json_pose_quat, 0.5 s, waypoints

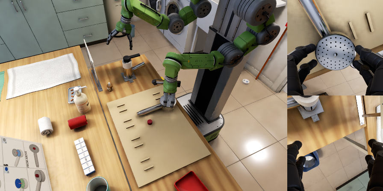R 495 -306 166, 31 -8 -95, 87 -36 32, 126, tips 18 -74 147, 18 74 147, -18 74 147, -18 -74 147. L 409 151 59, 1 0 -100, -53 -85 0, 76, tips 18 46 146, 18 -46 147, -18 -46 147, -18 47 147. Camera 808 674 825, -29 -60 -75, -89 45 -2
{"right": {"position": [0.495, -0.306, 0.166], "rotation": [0.123, 0.818, 0.551, 0.108], "gripper": 0.126, "thumb": [0.018, -0.074, 0.147], "index": [0.018, 0.074, 0.147], "middle": [-0.018, 0.074, 0.147], "ring": [-0.018, -0.074, 0.147]}, "left": {"position": [0.409, 0.151, 0.059], "rotation": [0.001, -0.961, 0.275, -0.003], "gripper": 0.076, "thumb": [0.018, 0.046, 0.146], "index": [0.018, -0.046, 0.147], "middle": [-0.018, -0.046, 0.147], "ring": [-0.018, 0.047, 0.147]}}

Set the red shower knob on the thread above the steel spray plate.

{"left": {"position": [0.413, 0.154, 0.079], "rotation": [0.007, -0.966, 0.258, -0.013], "gripper": 0.077, "ring": [-0.018, 0.046, 0.147]}}
